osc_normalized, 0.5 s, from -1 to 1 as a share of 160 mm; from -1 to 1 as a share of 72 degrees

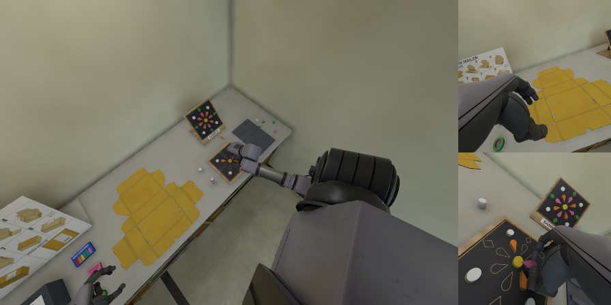R 353 -385 823, 0 0 -100, 96 -28 0, 4, tips 15 30 109, 22 55 110, 5 44 63, -12 43 56, -28 41 51. L 440 281 1013, -7 -34 -94, -98 18 1, 50, tips 15 -14 124, 23 -79 125, 5 -79 125, -11 -41 66, -27 -38 59. Base. Head -60 65. Camera 190 -53 1660, 21 -37 -90, -87 -50 0

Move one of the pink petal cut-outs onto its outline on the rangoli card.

[-0.020, -0.108, -0.066, 0.001, 0.005, -0.051, 1.00, 0.000, 0.000, 0.000, 0.000, 0.000, 0.000, 0.000, 0.000, 0.000, 0.000, 0.000, 0.000, 0.000, 0.000, 0.000, 0.000, 0.000, 0.000, 0.000, 0.000, 0.000, -0.05, 0.000, 0.000, 0.000, 0.000, 0.000, 0.000, 0.000, 0.000, 0.000, 0.000, 0.000, 0.000, 0.000, 0.000, 0.000, 0.000, 0.000, 0.000, 0.000, 0.000]
